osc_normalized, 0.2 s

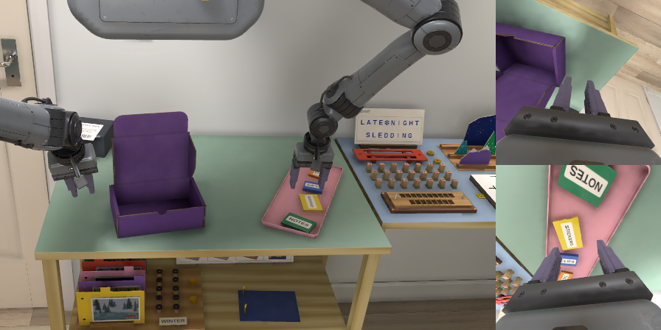R 197 -407 74, 17 -1 -99, 11 99 1, 68. L 123 171 141, 35 -14 -92, -4 99 -16, 28. Base. Camera -1019 105 870, 83 -23 -50, -22 -97 8

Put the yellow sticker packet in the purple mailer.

[0.023, -0.096, -0.082, 0.001, -0.001, -0.016, -0.45, 0.000, 0.000, 0.000, 0.000, 0.000, 0.000, 0.41, 0.000, 0.000, 0.000]
